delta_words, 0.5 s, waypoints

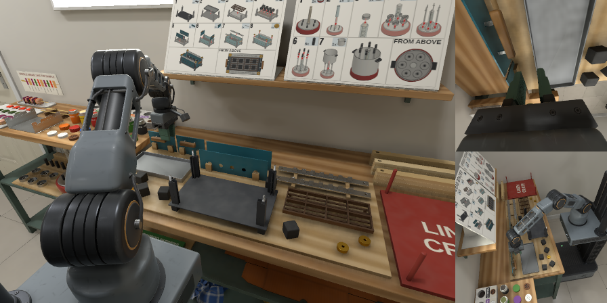R -242 437 852, 0 100 0, -35 0 -94, 24. Base. Camera 560, -1 52 85, 100 3 0

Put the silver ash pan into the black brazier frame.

R left 7 down 89 near 6 tipaway 0 B500500500
